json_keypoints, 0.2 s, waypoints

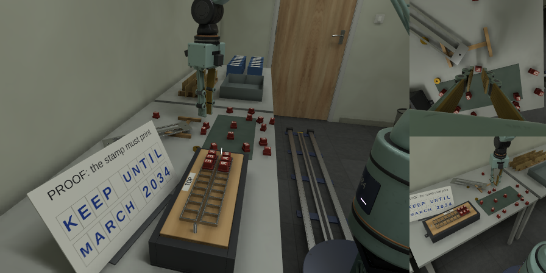R 701 -140 80, -1 2 -100, -39 -92 -2, 27. Base. Camera 511 770 413, 18 -88 -43, -98 -22 3
{"arm": {"points": [701.9, -142.8, 199.7, 710.0, -118.5, 80.1, 691.5, -162.1, 79.4]}, "base": [0.0, 0.0, 0.000]}

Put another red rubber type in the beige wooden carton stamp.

{"arm": {"points": [702.7, -143.5, 188.2, 711.1, -121.5, 68.1, 692.9, -165.2, 68.2]}}
